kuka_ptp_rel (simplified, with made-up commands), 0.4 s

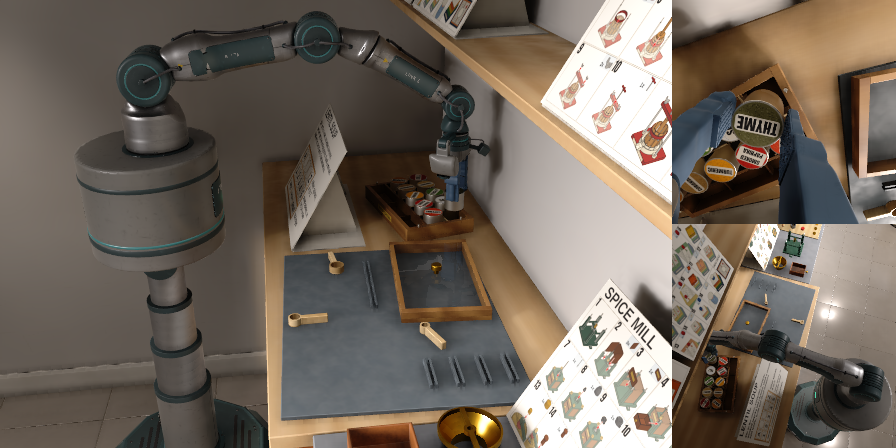R joints 3 74 49 0 57 -150, 770 -40 106, 0 0 -100, -55 -84 0, 50. Torso joints 410. Base. Camera 321 -1683 847, 8 90 -43, 99 -10 -4

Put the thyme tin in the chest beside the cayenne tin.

PTP_REL {A1 -0.04, A2 2.84, A3 -1.96, A4 -0.02, A5 -0.72, A6 0.05}
GRIP(40.2)
